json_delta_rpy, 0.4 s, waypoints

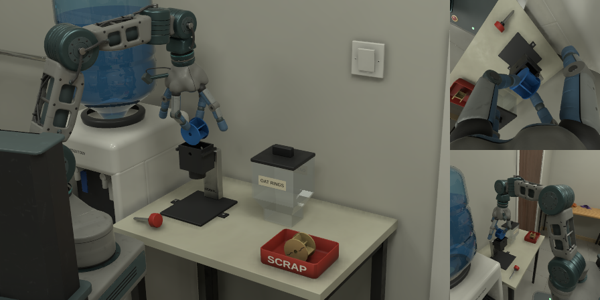R 515 -77 1039, 14 -4 -99, 95 -27 14, 34, tips 0 -26 157, 98 0 156, 0 28 157, -97 0 156. Camera -1155 -788 1659, 87 33 -36, 34 -94 -4

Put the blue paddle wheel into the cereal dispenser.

{"arm": {"position": {"x": -2.3, "y": 1.4, "z": -6.3}, "grip": 0.12, "thumb": {"thumb_x": 0.0, "thumb_y": 12.0, "thumb_z": -5.2}, "index": {"index_x": -0.4, "index_y": 0.0, "index_z": 0.2}, "middle": {"middle_x": 0.0, "middle_y": -19.9, "middle_z": -9.3}, "ring": {"ring_x": 0.4, "ring_y": 0.0, "ring_z": 0.2}}}
